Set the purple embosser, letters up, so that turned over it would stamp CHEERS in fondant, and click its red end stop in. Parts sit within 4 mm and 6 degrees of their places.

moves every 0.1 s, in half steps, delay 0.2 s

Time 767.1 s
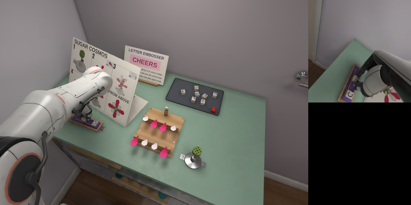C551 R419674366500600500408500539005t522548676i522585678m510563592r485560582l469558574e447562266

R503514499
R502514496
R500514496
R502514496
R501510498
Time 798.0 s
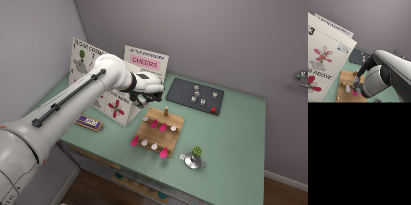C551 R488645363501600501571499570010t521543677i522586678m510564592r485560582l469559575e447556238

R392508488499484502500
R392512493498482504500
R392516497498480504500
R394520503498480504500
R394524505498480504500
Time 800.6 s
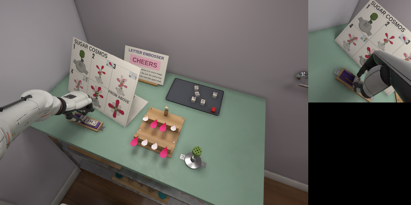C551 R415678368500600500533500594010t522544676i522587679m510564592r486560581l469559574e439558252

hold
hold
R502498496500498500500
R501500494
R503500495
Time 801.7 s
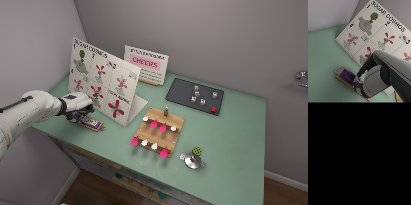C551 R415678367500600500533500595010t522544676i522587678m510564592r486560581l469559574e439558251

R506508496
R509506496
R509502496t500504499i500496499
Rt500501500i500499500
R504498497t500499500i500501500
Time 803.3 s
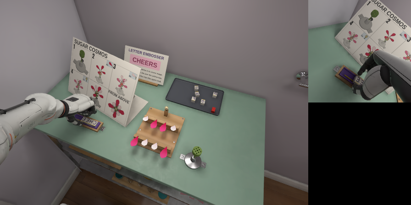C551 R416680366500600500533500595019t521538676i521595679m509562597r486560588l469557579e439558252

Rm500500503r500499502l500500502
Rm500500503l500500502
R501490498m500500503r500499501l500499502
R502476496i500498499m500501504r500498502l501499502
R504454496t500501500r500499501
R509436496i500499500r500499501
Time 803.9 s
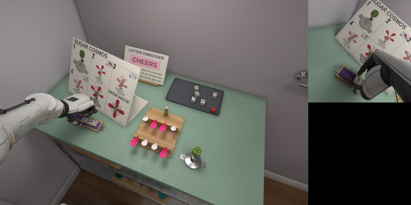C551 R416680366500600500533500595019t521538676i521596679m509561603r486559592l469556583e439558252

R521418490
R535410484
R555410479
R570418477
R585428478
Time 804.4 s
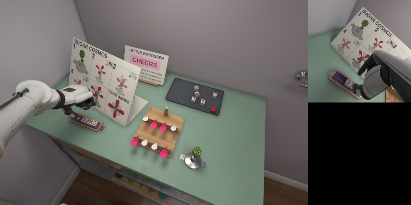C551 R420662365500600501533499595018t521539676i521595678m509562605r486557594l470556585e444556240

R597440481
R604454485
R608462489
R610474495497498496500
R614484501497494496500
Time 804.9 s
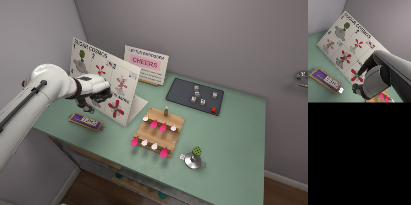C551 R443644360499600501532499595018t521539676i521595678m509562605r486557594l470556585e446556226

R613494507497492496500
R614498513500492496500
R611506515501490494500
R610512517501490494500
R609516523500488496500
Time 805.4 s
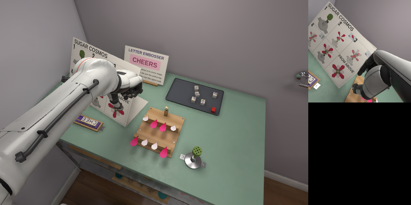C551 R473640361500600499527501596018t521539676i521595678m509562605r486557594l470556585e444556230

R608518530500488496500
R605524532501488494500
R601528535501488494500
R599530539501488494500
R595532543501488494500
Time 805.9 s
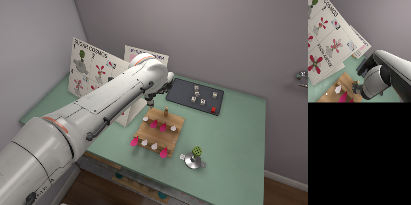C551 R502645369503600499515501599018t521539676i521595678m509562605r486557594l470556585e452557246

R593534547501488494500
R589536549503488495500
R585538554502488496500
R585540558503488495500
R580542563503488495500
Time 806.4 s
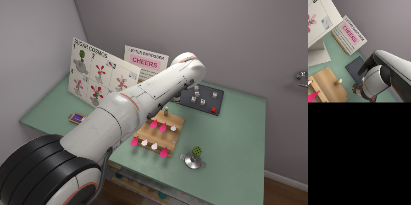C551 R528654381507600499503501600018t521539676i521595678m509562605r486557594l470556585e469566266

R573542564503490495500
R567544567503490495500
R559542565504490496500
R546538556504492497500
R533536550502496496500
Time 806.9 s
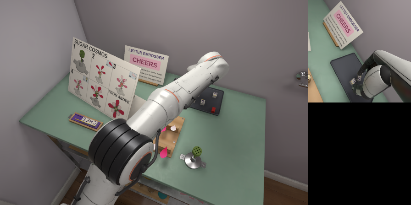C551 R550666398510600499492501600018t521539676i521595678m509562605r486557594l470556585e487586285

R520530537502498496500
R508522520504498497500
R501510507
hold
hold
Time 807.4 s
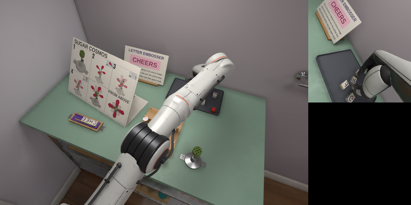C551 R559675410511599501487501599018t521539676i521595678m509562605r486557594l470556585e496606296

hold
hold
hold
R496498498
hold
R496496498
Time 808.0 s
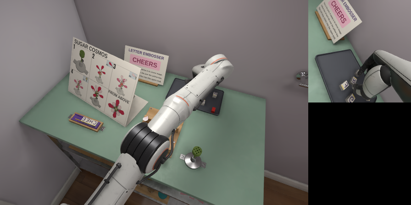C551 R559676410512599502487500599018t521539676i521595678m509562605r486557594l470556585e496606296

hold
hold
hold
R501504498
R504510497
R504516497
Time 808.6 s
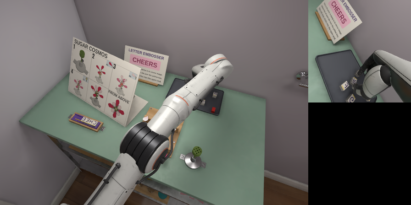C551 R558675410512599502487500599018t521539676i521595678m509562605r486557594l470556585e496605296

R504518497
R501516494
R501510489
R500502487
R499498488
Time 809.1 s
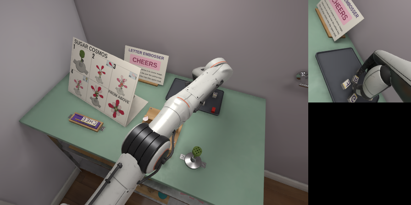C551 R559680410512599501488500599018t521539676i521595678m509562605r486557594l470556585e496606296

R498500499
R496502507
R496508507
R499510502
hold
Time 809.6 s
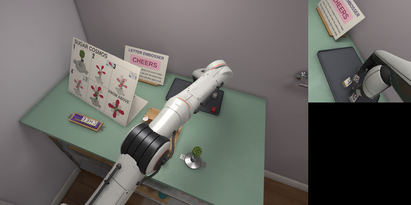C551 R559681409512599502488500599018t521539676i521595678m509562605r486557594l470556585e496606295

R499500497
hold
hold
Rt500505500i500494500
Rt500510500i501488500
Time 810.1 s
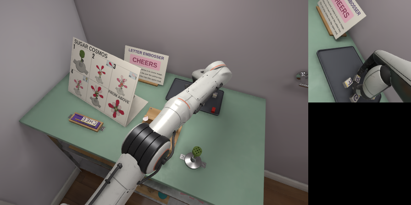C551 R559682409512599502487500599018t521539676i521595678m509562605r486557594l470556585e496606296

Rt500511500i501488500
Rt500502500i500498499
Rt501502499i501495498m500500499r500500499l500500499
Rt500505498i501492497m500499495r500500496l501500496
Ri501493498r500500496
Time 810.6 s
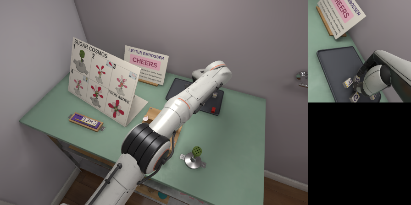C551 R559682409512599502487500599010t521544677i522588679m509562606r486557594l470556585e496606296

Rt501508498i501492498m500500495r500500496l501501496
Rm500500495r500500496l501501496
hold
Rt501507498m500500496r500501496l500501497
R498494499m500500496r500501496l500501497
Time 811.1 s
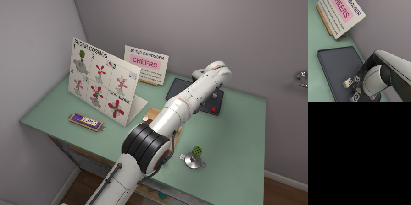C551 R559682409512599502487500599009t521544677i522587678m509562598r486557587l470557578e496606296

R498488499
R497474496i501493498m500501497r499502498l500501498
R497458496
R494442490
R486432479r500501499
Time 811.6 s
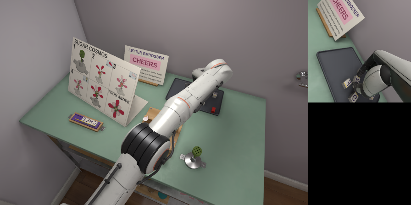C551 R559679409512599502487500599009t522544677i522586678m510562593r486559583l469558574e496606295

R477428466
R464432455
R460446455
R463462462
R471476472
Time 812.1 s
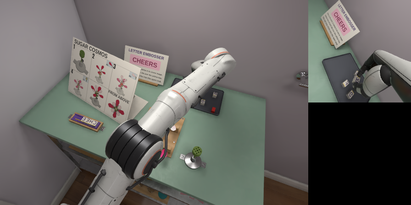C551 R554662402512599502488499599010t522544677i522586678m510563592r486560582l469559574e491592289

R479486480
R487492489
hold
R499498497
hold
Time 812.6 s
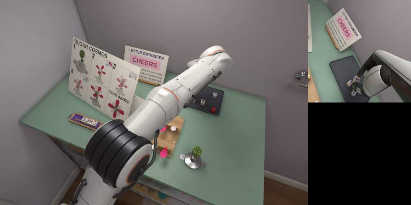C551 R548657396512599502488500599010t522544677i522586678m510563592r486560582l469559574e485582282

hold
R493494492
R483490485
R469480473
R452476462
R435472452
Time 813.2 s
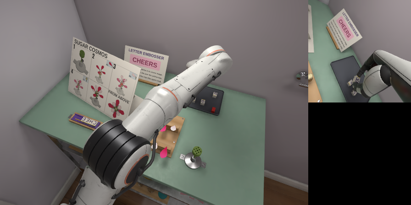C551 R547656395512599502488500599010t522544677i522586678m510563592r486560582l469559574e484580281

R419474444
R415478446497510501500
R417484452497522501500
R429488462497532501500
R441492470499536502500
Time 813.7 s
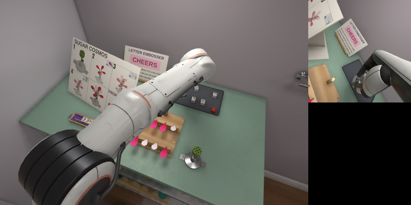C551 R529650382512599502491499600010t522544677i522586678m510563592r486560582l469559574e469566266

R449496477499538502500
R451496478497538501500
R452496480498538499500
R451498482498540499500
R453498483498540499500
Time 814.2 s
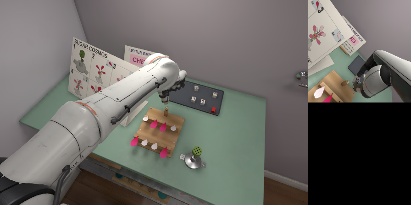C551 R513649374511599498524500597010t522544677i522586678m510563592r486560582l469559574e456559253

R456498485498538499500
R458500486498538499500
R458500486498538499500
R459500488498540499500
R459502488498540499500
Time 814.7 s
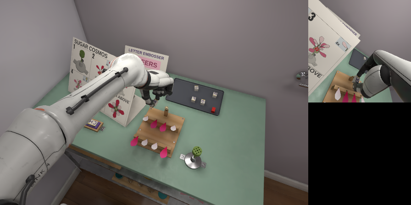C551 R500649369509599494557500582010t522544677i522586678m510563592r486560582l469559574e450557247

R461504489498538499500
R459504488497540501500
R458502490497540501500
R460504491497540501500
R460506491497540501500
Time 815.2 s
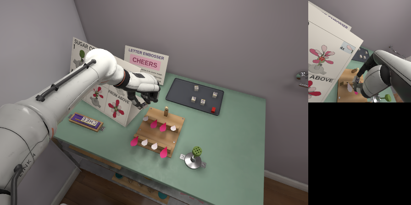C551 R489650366507599491583500556010t522544677i522586678m510563592r486560582l469559574e448557249

R462506492497538501500
R462506492497538501500
R461506494497538501500
R461506494497540501500
R462506495497540501500
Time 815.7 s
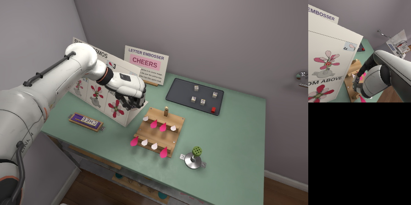C551 R478651363503599489597500523010t522544677i522586678m510563592r486560582l469559574e446559257

R461508494497540501500
R461508494497538501500
R462508495499538502500
R462508495498538504500
R460508496498540504500
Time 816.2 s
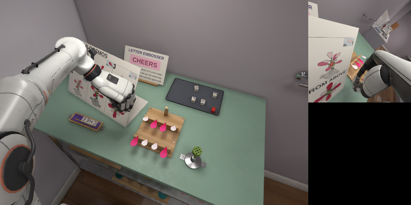C551 R467653362499599489599499486010t522544677i522586678m510563592r486560582l469559574e443563268

R460508496499540502500
R462510496499538502500
R462510496498538504500
R461510498498540504500
R461510498499540502500
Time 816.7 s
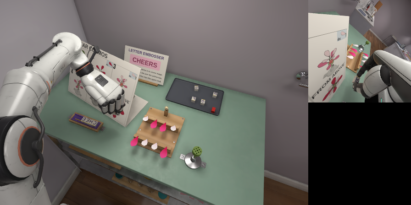C551 R457655361495599490587500451010t522544677i522586678m510563592r486560582l469559574e440568278

R461510498499540502500
R461510498499540502500
R460512500498538504500
R458512499500538504500
R460512500501538503500
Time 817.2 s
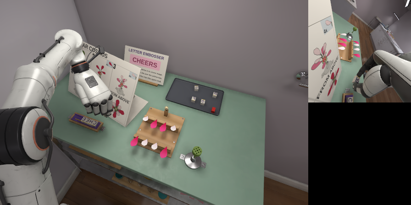C551 R446658361492599493564499423010t522544677i522586678m510563592r486560582l469559574e439574287

R459510502501540503500
R456512503499540502500
R458512504501538503500
R455514504501538503500
R455514504500540504500
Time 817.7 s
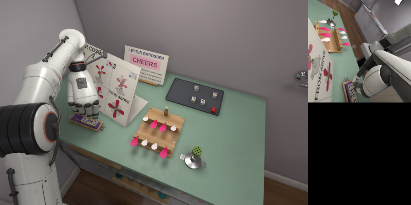C551 R434661362490599496532499405010t522544677i522586678m510563592r486560582l469559574e438579293

R456514507500540504500
R455516509503540504500
R452518512503538504500
R453518512503538504500t501508498i500494499
R457520514503536504500
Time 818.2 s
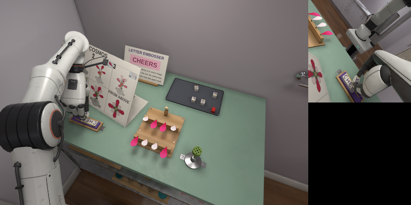C551 R422666364489599500496499400010t522544677i522586678m510563592r486560582l469559574e438582297

R460524513503534504500
R472526511503526504500
R483526507503518504500
R494522504
R500518500503502504500
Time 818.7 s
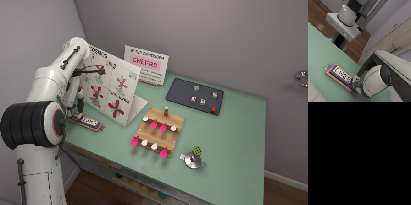C551 R411673368490599503465499406009t522544676i522587679m510563592r486560582l469559574e437585299

R503510499
hold
R501498498502500501500
hold
hold
